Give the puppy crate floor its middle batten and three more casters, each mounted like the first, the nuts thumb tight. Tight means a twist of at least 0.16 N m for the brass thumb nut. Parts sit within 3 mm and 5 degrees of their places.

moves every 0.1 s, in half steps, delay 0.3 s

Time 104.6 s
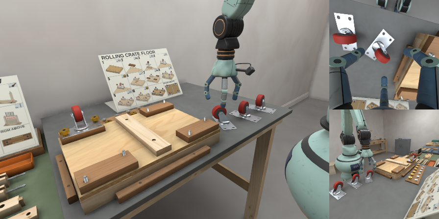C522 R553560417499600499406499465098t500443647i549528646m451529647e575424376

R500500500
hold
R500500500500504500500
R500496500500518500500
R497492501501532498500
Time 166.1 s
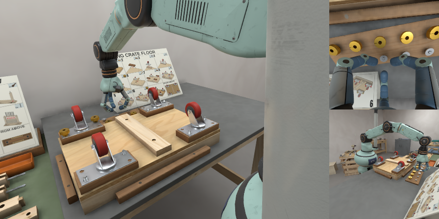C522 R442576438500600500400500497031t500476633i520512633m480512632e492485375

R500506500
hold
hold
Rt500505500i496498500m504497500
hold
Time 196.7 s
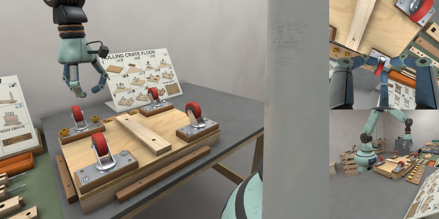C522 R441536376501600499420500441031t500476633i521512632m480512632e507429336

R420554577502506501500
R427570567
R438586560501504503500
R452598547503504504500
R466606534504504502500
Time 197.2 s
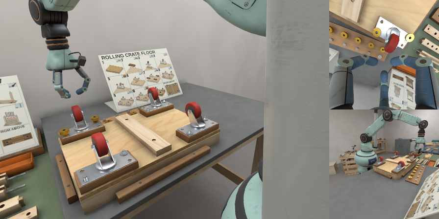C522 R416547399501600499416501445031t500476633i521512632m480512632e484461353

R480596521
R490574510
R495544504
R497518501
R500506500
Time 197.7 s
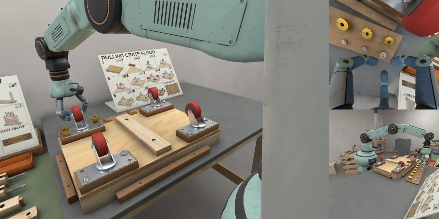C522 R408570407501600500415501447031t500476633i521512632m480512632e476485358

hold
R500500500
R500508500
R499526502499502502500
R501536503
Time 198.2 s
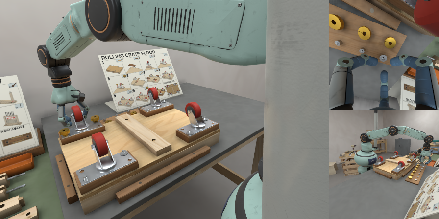C522 R408574408500600501415501447031t500476633i521512632m480512632e476489359

R501534503
R500524500
hold
hold
hold
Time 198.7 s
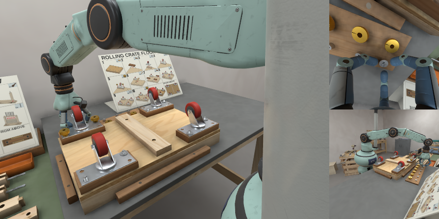C522 R408581408500600500415500448031t500476633i521512632m480512632e475493359

Rt500506500i496498500m504498500
hold
hold
Rt500504500i496498500m504498500
Rt500503500i496498500m504498500
Rt500503500i496498500m504497500
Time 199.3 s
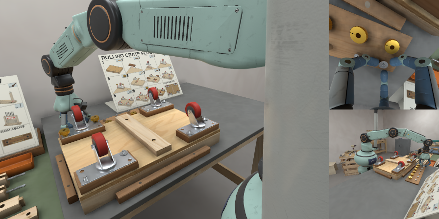C522 R408581408500600500415500448023t500481633i518510632m483510632e475494359

Rt500504500i496498500m504497500
Rt500504500i496498500m504497500
Rt500500499i499499499m501499499
Rt500502497i497498497m504497497
Rm504497496
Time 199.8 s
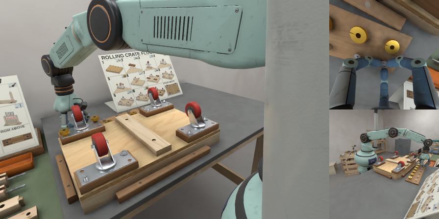C522 R408581408500600500415500448015t500485633i513508633m487508633e475494359

Rm504498497
R500496500
R500488500
R500480500
R500476500
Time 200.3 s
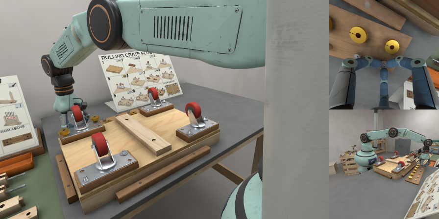C522 R408581408500600500415500448014t500485632i513508632m487508633e475494359

R500462500
R503442495
R509418484498502499500
R517400468498506499500
R528396449500510500500
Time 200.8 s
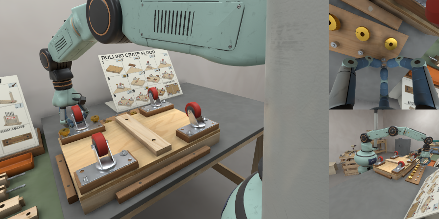C522 R408575408499600500415500448014t500485632i513508632m487508633e476489359

R540406431499514497500
R549422418499518497500
R553440406498518499500
R559456400498520499500
R561470396499522497500
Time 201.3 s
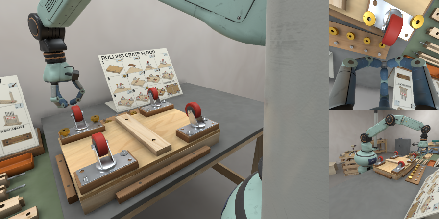C522 R415548395500600500410500456014t500485632i513508632m487508633e486454349

R561482392499522497500
R561494392496520498500
R562504395496520498500
R562512395498522499500
R561522392499522497500t500502500
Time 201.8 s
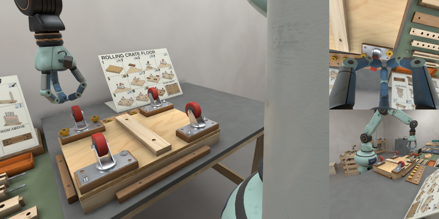C522 R432539366500600501403500474014t500485632i513508632m487508633e501431333

R560530394499520497500
R555542403498518499500
R550552411496518498500
R538554434498514499500
R523550462498508499500
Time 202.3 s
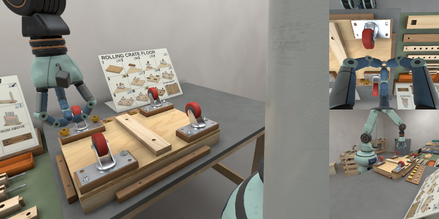C522 R448545337500600501400500493014t500485633i513508632m487508633e510423322

R510536482
R503518495
hold
hold
hold
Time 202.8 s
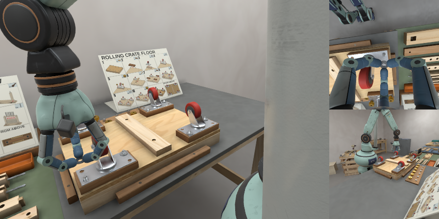C522 R456557325501600500400501502014t500485633i513508632m487508633e506425321

R500516500
R501530498501500503500
R501534498
R501528498
R502518501
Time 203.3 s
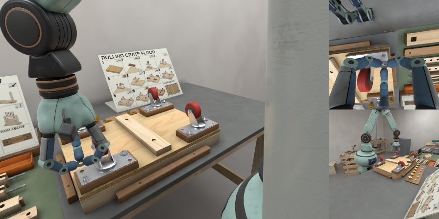C522 R456559325501600499400501502014t500485633i513508632m487508633e504426321

hold
R500500500
hold
hold
R498504499
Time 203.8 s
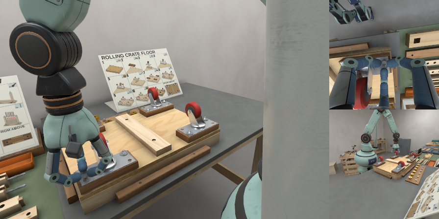C522 R456565325500600500400500502014t500485633i513508632m487508633e501428322

R498508499
R500508500
R500508500
hold
hold
hold
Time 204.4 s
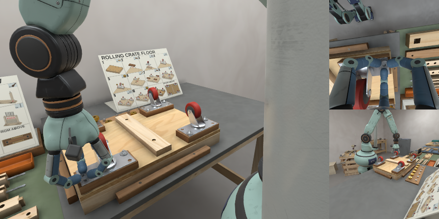C522 R456566324500600500400500502014t500485633i513508632m487508633e500429322

R500504500i498499499
R500506500
R500504500
R500502500
hold
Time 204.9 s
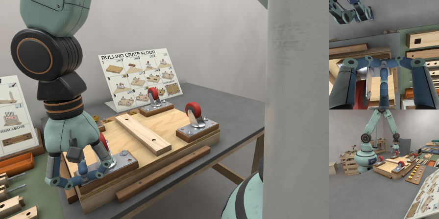C522 R456567324500600500400500502014t500485633i513508632m487508633e499429322

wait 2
Rt500501499m503499498
Ri499500500m501500500
Rt500499500i501501500m499501500
Rt500496500i503502500m497502500
Rt500494500i505503500m495503500
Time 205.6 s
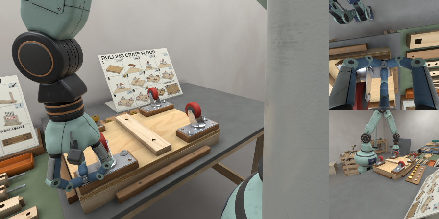C522 R456567324500600500400500502014t500484633i513508632m487508633e499429322

Rt500493500i506503500m493504500
hold
hold
Ri501501500
hold
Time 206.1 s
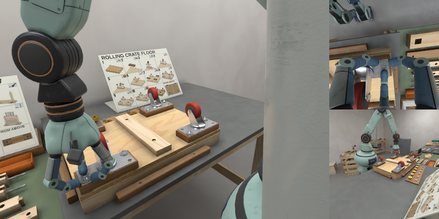C522 R456567324500600500400500502028t500477633i519511632m481511633e499429322

R500498500
R500490500
R500484500
R500488500t500500499
R500496500501500498500
hold
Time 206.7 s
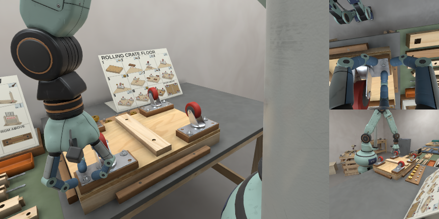C522 R456565324500600500400500502031t500476633i520512632m480512633e500428322

hold
hold
Rt500493506i506504506m494503506
Rt500478513i522513514m479512514
Rt500458516i537521516m464521516
Rt500454509i543525508m457524508
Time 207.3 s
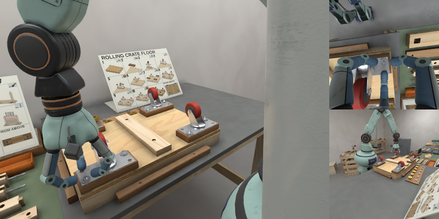C522 R456565324500600500400500502033t500475633i521512633m479513634e500428322

Rt500464501i530517501m466519503
Rt500480497i518510497m477513497
Rt500491498
hold
hold
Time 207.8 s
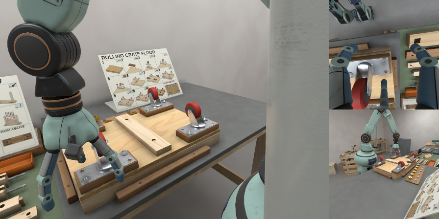C522 R456565325500600500400500502139t500421647i567539647m433538648e500428321

R500482500t500506501i495497500m505497500
R499462502t500515500i489494500m510494500
R496442507t500513500m510494500
R490430518500502500500t500509500i491495500m509495500
R478424540500506500500t500505500i490494500m510495500
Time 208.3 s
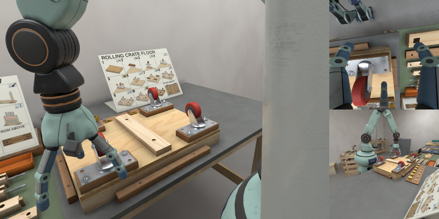C522 R456562325500600500400500502141t500421647i568539647m433539647e502427321

R465426565500508500500t500504500i490494500m510495500
R457438584500510500500t500505500i490494500m510495500
R451456594500510500500t500507500i490494500m509494500
R447474598501512498500t500508500i490494500m510494500
R445486602501512498500t500508500i490494500m510494500
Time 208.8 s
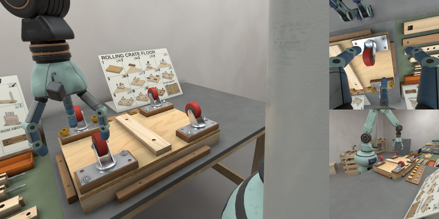C522 R450543336500600500400500507107t500435647i552530647m448530647e512422322

R445496602502512501500t500508500i490494500m510494500
R446506603502512501500t500508500i490494500m510494500
R446516603502512501500t500509500i489494500m511494500
R446524600502512501500t500510500i489494500m511494500
R448534597502512501500t500512500i495497500m505497500
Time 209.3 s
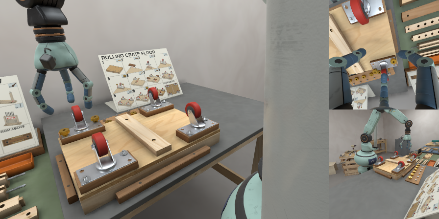C522 R434538366501600499402501519074t500448647i536521647m464521647e501432334

R449546595502512501500t500512500i495497500m505497500
R453564586502510501500t500513500
R461578572504508502500t500502499i495497499m505497499
R475592546t500504499i493496498m507496498
R489596521501502503500t500503499
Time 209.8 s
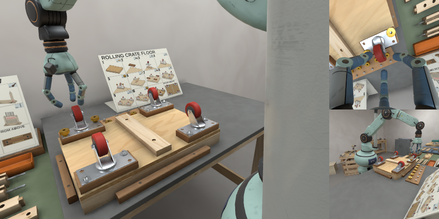C522 R421546391501600499404501529050t500463647i527515647m473516647e489449347

R497580505t500505500i502501500m498501500
R498554499t500501500i502501500m499501500
R499528497502500501500t500501500i505503501m496502501
hold
Ri502501501
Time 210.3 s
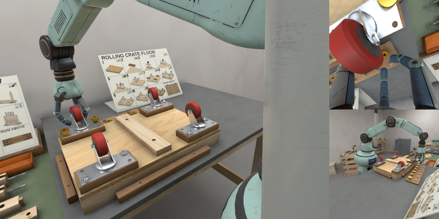C522 R416568399500600499405500532037t500470646i522512646m478513646e481469355

R500500500
R500504500
R499520502
R499534502
R499538502
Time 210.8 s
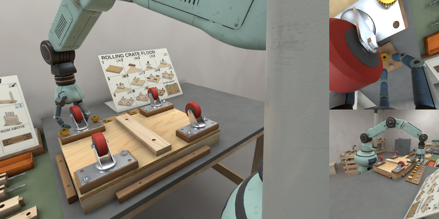C522 R416571399500600500405500532042t500471646i525515647m476514646e480470355

R499532502
R500520500
R502510496
hold
hold
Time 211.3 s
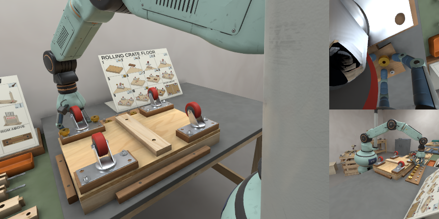C522 R416579400501600499405501532042t500471646i525514647m476514646e478476357

Rt500500501
Rt500504501i495497500m504498500
hold
Rt500505500
Rt500506500i495497500m504498500
Rt500506500i495497500m504498500
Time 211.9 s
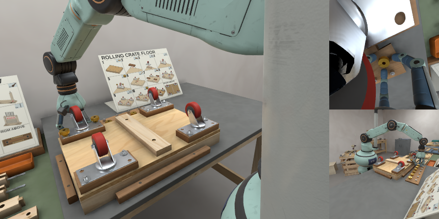C522 R416579400501600498405502532038t500473647i523513647m477513646e478476357

Rt500506500m504498500
Rt500501499i499500499m504498500
Rt500500499i500500499m504498500
Rt500505498i495497498m503498499
Rt500509497i490494496m506496496
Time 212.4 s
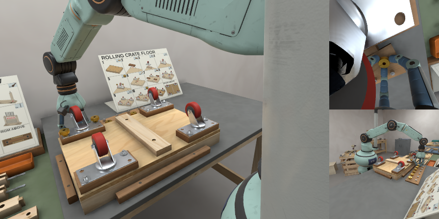C522 R416579400501600498405502532026t500479647i518511647m482511646e478477357

Rt500512496i486492494m510494494
Rt500510496
Ri488491494
hold
R503498499i489491494
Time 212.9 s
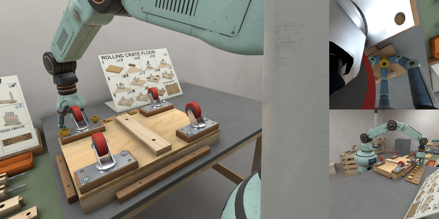C522 R416579400501600498405502532023t500481647i517511647m483510646e478477357

R503484499
R504462497
R503434495504498502500
R503410490
R508392481502496501500
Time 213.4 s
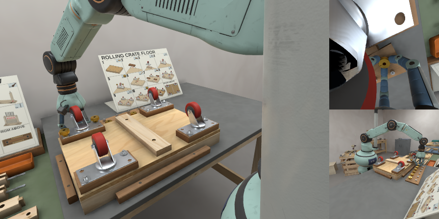C522 R416577400501600499405501532023t500481647i517510647m484510646e479473356

R515382472500492500500
R526386457500488500500
R532396440500484500500
R540412422498480499500
R548430408498478499500
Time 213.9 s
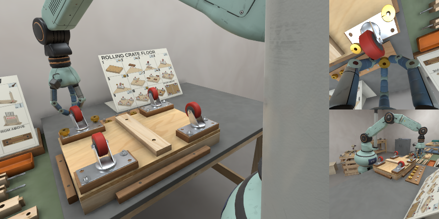C522 R419550395500600501404500528023t500481647i517510647m484510646e488452349

R555452395498474499500
R558474393499472497500
R560494389499472497500
R561510387499472497500
R558524388498472499500
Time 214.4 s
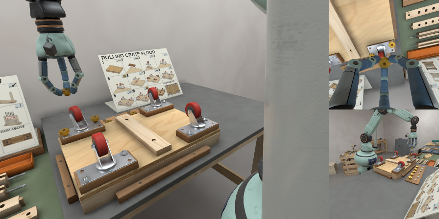C522 R432531371499600501400499507023t500481647i517510647m484510646e504430333

R555536394498472499500
R555550398498472499500
R551562405500474500500
R544576419500480500500
R533584436498484499500
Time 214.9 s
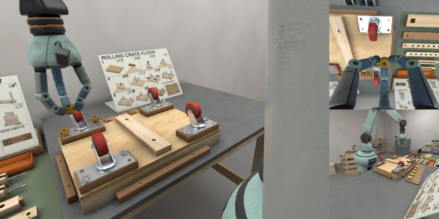C522 R448536341499600502402499480023t500481647i517510647m484510646e515421322

R516572466
R506554489i488493494m509493495
R502528501
R502510501
hold
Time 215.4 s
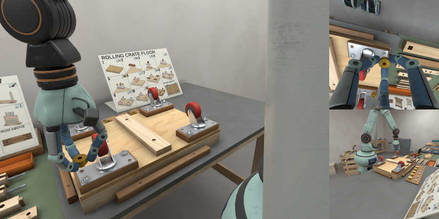C522 R456556324499600502406500466023t500481647i517510647m484510646e507424320

Rt500508497i490494496m507494497
Rt500507497i492495496m506495497
R496504503498498499500i491494496
R495510504497498496500m506496497
R496514503
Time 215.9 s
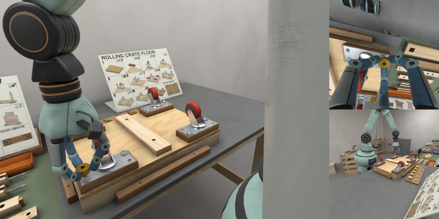C522 R457559324499600501406500467023t500481647i517510647m483510646e506425320

R499512502500504500500
R500506500500516500500
R500502500500532500500
R500502500500550500500t500508497m507495497
R500502500500560500500t500509497i489494495m508494496
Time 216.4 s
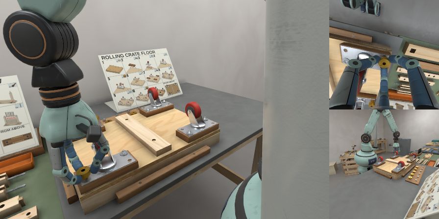C522 R456561325501600500405501468023t500481647i517510647m483510646e503426321

R500502500502558501500t500510496i488493494m509493495
R500500500502548501500
R498496499500528500500
R498492499
R500492500
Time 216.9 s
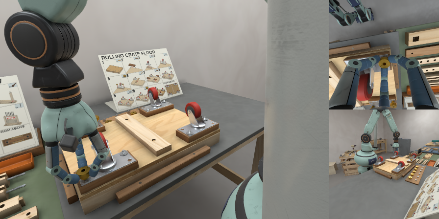C522 R456561325501600500401500515022t500481647i517509646m484510646e503426321

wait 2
R498496499t500505498i494497497m505497498
R498498499t500501500i499500500m501500500
Rt500498500i502501500m498501500
Rt500496500i504502500m496502500
R500492500
R500484500m498501500
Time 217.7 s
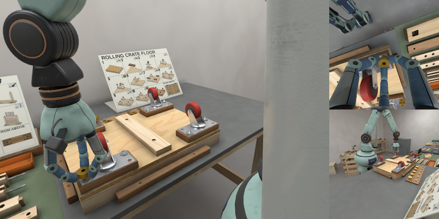C522 R456561325501600500403501523024t500480647i518510647m483510646e504426321

R501478498i501501500
R501478498
R502486501
hold
Rm499501500
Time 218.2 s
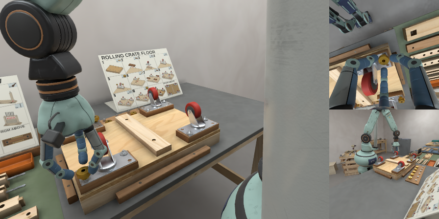C522 R456557324500600500403500523032t500476647i521512647m480512646e507424320

hold
Rt500507499i494497500m504498500
R498500499i490495500m510494500
R498498499499500502500
Rt500505500i495497500m504498500
R503500499500492500500t500504500i497498499m503498500
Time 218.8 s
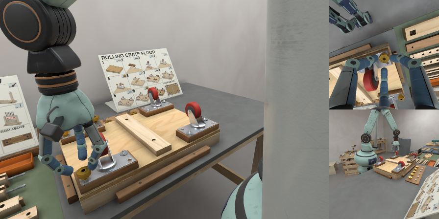C522 R456556325501600500403501523031t500477647i521511647m479512646e508424320

R500500500500454500500t500502500m501500500
R500500500500412500500t500502499i494497498m506497498
R500500500500392500500t500499500i499500500m501500500
R500500500500388500500t500503499i496498498m504498498
R500500500500392500500t500506497i494496496m506496496
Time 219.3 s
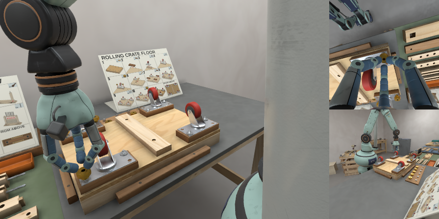C522 R456556324500600500400500499011t500486646i512507646m488507647e508424320

R500500500500390500500t500509497i491495495m509494495
R500500500500388500500t500506497
R500500500500388500500i494497497m506497497
R500504500500390500500t500496503i505503503m495503503
R500510500500398500500t500496503
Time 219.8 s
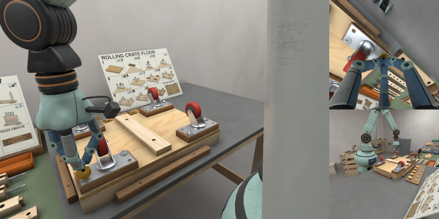C522 R456556324500600500452500412000t500491644i506503644m494503644e508424320

R500516500500436500500t500497502
R500516500500486500500
R500510500500546500500
R500508500500594500500i501501500
R500508500500614500500t500499501
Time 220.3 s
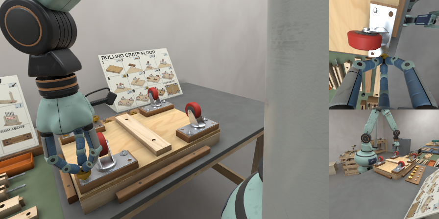C522 R456558324501600500529499404007t500488647i510505646m490505646e506425320

R501508498500618500500i501502501
R501508498500618500500t500498501
R501508498498616499500m498501501
R501508498498618499500
R501508498498618499500i501502501
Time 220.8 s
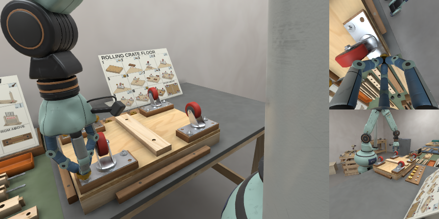C522 R456558325500600500445500417008t500488646i511506646m490506646e506425320

R501508498500620500500
R499508497500620500500
R499508497500618500500
R499508497498616499500t500497502i502502502
R499508497498618499500m498502502
